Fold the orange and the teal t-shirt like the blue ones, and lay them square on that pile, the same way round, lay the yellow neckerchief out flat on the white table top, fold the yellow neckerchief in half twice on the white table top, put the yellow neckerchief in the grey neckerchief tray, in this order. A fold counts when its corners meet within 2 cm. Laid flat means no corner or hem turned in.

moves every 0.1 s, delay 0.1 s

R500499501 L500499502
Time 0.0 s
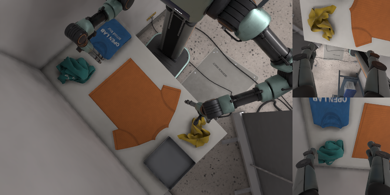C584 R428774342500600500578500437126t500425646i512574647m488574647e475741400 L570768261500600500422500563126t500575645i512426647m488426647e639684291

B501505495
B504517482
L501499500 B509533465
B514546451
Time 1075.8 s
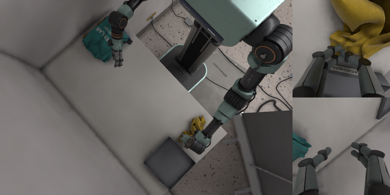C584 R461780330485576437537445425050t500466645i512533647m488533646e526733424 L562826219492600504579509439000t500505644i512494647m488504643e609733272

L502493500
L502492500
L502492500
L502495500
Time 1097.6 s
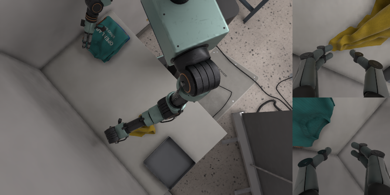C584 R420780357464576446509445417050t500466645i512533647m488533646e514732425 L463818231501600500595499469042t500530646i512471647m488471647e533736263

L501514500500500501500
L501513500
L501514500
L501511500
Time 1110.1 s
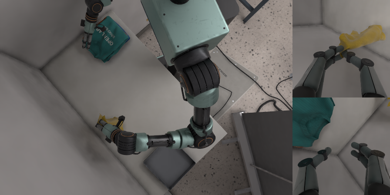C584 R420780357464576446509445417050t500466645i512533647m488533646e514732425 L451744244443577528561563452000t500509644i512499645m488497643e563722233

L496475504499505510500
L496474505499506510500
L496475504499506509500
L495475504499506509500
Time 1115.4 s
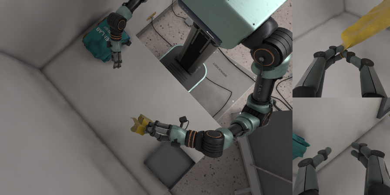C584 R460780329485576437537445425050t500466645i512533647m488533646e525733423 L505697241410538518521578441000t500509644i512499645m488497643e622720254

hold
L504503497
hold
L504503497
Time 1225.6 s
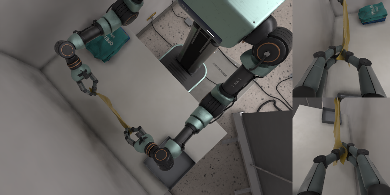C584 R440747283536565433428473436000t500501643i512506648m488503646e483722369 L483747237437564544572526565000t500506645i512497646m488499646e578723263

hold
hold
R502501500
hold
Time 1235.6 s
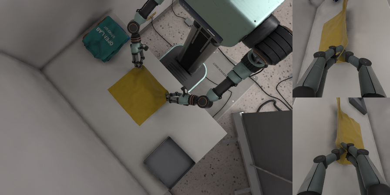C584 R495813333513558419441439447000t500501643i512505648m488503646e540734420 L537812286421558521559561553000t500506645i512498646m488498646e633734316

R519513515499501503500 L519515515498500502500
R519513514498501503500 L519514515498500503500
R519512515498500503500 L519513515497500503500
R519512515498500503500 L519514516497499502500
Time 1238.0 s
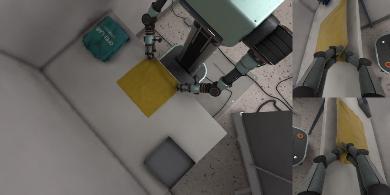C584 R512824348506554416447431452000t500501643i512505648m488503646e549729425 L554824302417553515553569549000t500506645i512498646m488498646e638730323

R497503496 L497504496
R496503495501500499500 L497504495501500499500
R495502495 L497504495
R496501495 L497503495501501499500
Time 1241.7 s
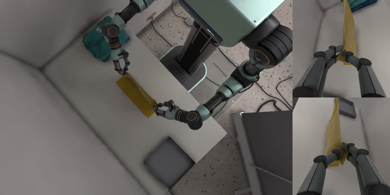C584 R473778313525564427433457439000t500502642i512506648m488504646e520738409 L516778267430563532567543561000t500506645i512497646m488499646e621738298

R481479481502500496500 L481479481503501498500
R481479480502500496500 L481480480503501498500
R481480480502500497500 L481481481503500498500
R481481480501499497500 L481481480503500498500
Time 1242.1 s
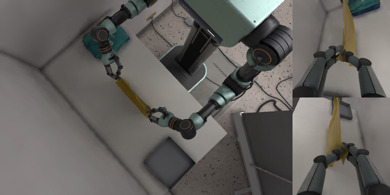C584 R465769306529564429431463438000t500502642i512506648m488504646e510737399 L507769259432564536569538562000t500506645i512497646m488499646e611738288

R479481480501499497500 L479481480503500498500
R479481480501499497500 L479483479503501498500
R479483480501500498500 L479484480503501499500
R481484480501500498500 L480485480503500499500
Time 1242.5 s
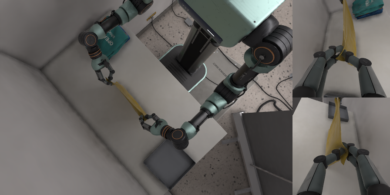C584 R456761298533564430430467437000t500502642i512506648m488504646e500735389 L498761251434564539570533563000t500506645i512497646m488499646e599736279

R483486482501500498500 L483487482502500499500
R486488485501500498500 L486489485502500499500
R489492488 L489492488
R493495492501500499500 L493495491
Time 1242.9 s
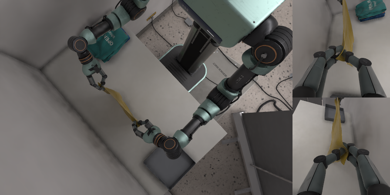C584 R448756291534564431429470436000t500502642i512506648m488504647e492730379 L490756244435564542571530564000t500506645i512497646m488499646e589731272

R497497495 L497497494500500500500
R500499498
hold
hold
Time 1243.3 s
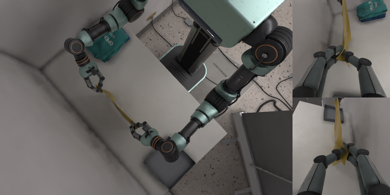C584 R446754289535564432429471436000t500502641i512506648m488504646e490728376 L489754242436564542571529564000t500506645i512497646m488499646e586729269

hold
hold
hold
R503501501
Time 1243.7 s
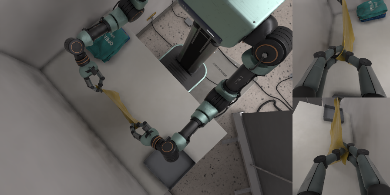C584 R446754289535564432429471436000t500502641i512506648m488504646e490728376 L489754242435564542571529564000t500506645i512497646m488499646e586729269

L503500499
hold
hold
hold
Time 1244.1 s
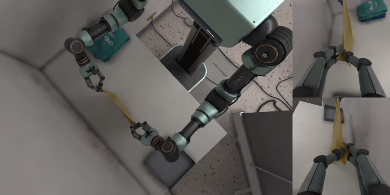C584 R446754289535564432429471436000t500502641i512506648m488504646e490729376 L489754242435564542571529564000t500506645i512497646m488499646e586729269

hold
hold
L502501500
hold
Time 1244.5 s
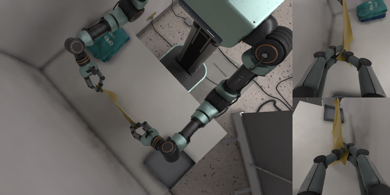C584 R446755289535564432429471436000t500502641i512506648m488504646e490729376 L489754242435564542571529564000t500506645i512497646m488499646e586729269

hold
hold
hold
hold
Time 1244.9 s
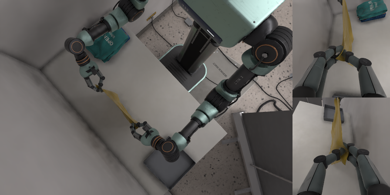C584 R446754289535564432429471436000t500502641i512506648m488504646e490729376 L489754242435564542571529564000t500506645i512497646m488499646e586729269

hold
R503502501 L503502500
R505503502 L504504501
R507506503 L506507503
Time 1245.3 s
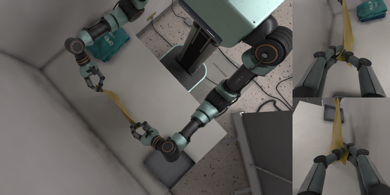C584 R446755289535564432429471436000t500502641i512506648m488504646e490729376 L489755242435564542571529564000t500506645i512497646m488499646e587729270

R508509505499500501500 L508510505
R510513507 L511514507499500501500
R512516509499500502500 L512516509498500501500
R514518510 L514519510498500501500
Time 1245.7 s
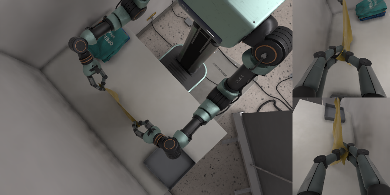C584 R449759292534564431429469437000t500503641i512506648m488505647e492731379 L492759245435564541571531564000t500506645i512497646m488499646e589731272

R515519511500500502500 L514519511498500501500
R516520512499500502500 L515520511498500501500
R516520512499500503500t500520487 L515520512498500502500
R516520512499500503500 L516521512498500502500
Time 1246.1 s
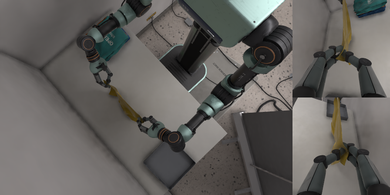C584 R454767297532564430430467437000t500503641i512506648m488505647e498734385 L497766249434564539570533563000t500506645i512497646m488499646e595734277

R516519512499500503500 L516520512498499502500
R517519512498500502500 L516520512498499502500
R517519512498500502500 L516520512498500502500
R517519512499500503500 L516519512497500502500
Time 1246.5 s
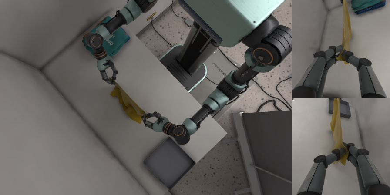C584 R460774302529564429431463438000t500503641i512506648m488505647e505737392 L503774255432564536568537563000t500506645i512497646m488499646e603737284

R516519512499500503500 L516519512
R516519512498500502500 L516520513498500501500
R516518512498500502500 L516519513498500502500
R517518512499500503500 L516519513498500502500
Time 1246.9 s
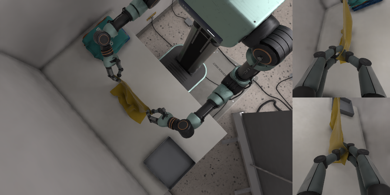C584 R466782307527563427432459439000t500503641i512506648m488505647e512738398 L509782260431564534568541561000t500506645i512497646m488499646e609738290

R517518512499500503500 L516519512498500502500
R517518512498501503500 L516519512497500502500
R517519513498501503500 L517520513497500502500
R517518513498500503500 L516519513497500502500
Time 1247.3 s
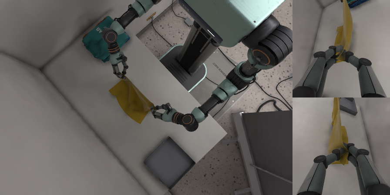C584 R472789312524563426433455441000t500503641i512505648m488505647e519738404 L514789265429563532566545560000t500506645i512498646m488499646e616739296

R517518513498500503500 L517519514497500502500
R517518513498500503500 L516519513497499503500
R517518513499500503500 L516518513497499503500
R517518513499500503500 L517519513497500502500
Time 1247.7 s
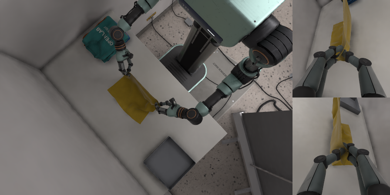C584 R478797318521562424435451442000t500503641i512505648m488505647e525738409 L520796271427562528564550558000t500506645i512498646m488499646e621738302

R517517512498501503500 L517519513497500502500
R518517513498501503500 L517519514497500502500
R518517513498500504500 L516518514498500503500
R517517514498500504500 L517518514497500503500
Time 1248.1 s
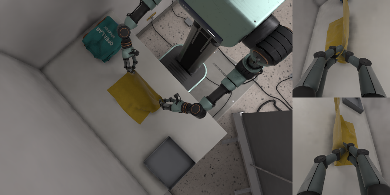C584 R484803323517561423437446444000t500503641i512505648m488505647e531737414 L527803276425561526563554556000t500506645i512498646m488499646e626737307

R517517513498500503500 L517518513497499503500
R518517513498500503500 L517518514497499502500
R518516513498500503500 L517517514497500502500
R518515514498501503500 L518517515497500502500
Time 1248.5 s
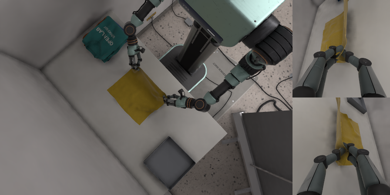C584 R491810329515559421440442445000t500503641i512505648m488505647e536735417 L533810282423559522560558555000t500506645i512498646m488499646e630736312

R518515515498501503500 L518517515498500503500
R518515514498500503500 L518516515498500503500
R519514514498500503500 L518515514498500502500
R519514514 L518515515498499502500
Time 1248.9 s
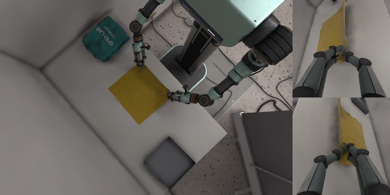C584 R497816335512557419442438448000t500503641i512505648m488505647e540733420 L540816288421557520558562553000t500506645i512498646m488499646e633734316

R519514514499500502500 L518515515498499502500
R517512513499500503500 L518515515498500502500
R516511513499501503500 L516513512498500501500
R514509510499500502500 L513511510498500501500
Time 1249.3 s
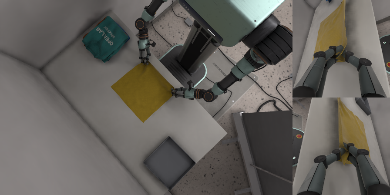C584 R504821341509556418444435449000t500503641i512505648m488505647e544732422 L547821295419556518556565551000t500506645i512498646m488499646e635733319

R511507507499500501500 L510509508
R507505504 L507507506499500501500
R505503503 L505505503
L503503501
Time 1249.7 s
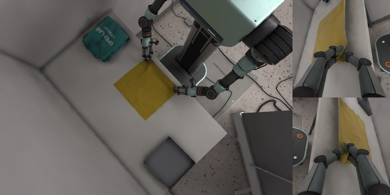C584 R508824345508556417445433450000t500503641i512505648m488505647e546731423 L550824298418555516555567550000t500506645i512498646m488499646e636732321

hold
hold
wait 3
R500501498 L500503500
hold
